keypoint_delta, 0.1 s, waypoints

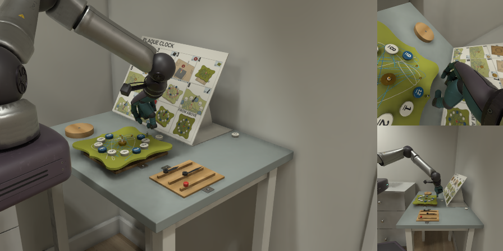R -124 458 1142, 12 99 7, -62 2 79, 21, tips 17 22 106, 17 72 108, 7 44 74, -10 40 66, -21 39 59. Base. Camera 507, 1 37 93, 100 -2 0

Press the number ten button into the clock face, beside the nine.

R533515513510499512499497515t500500500i500499499m500500498r500500498l499500499 B500500500
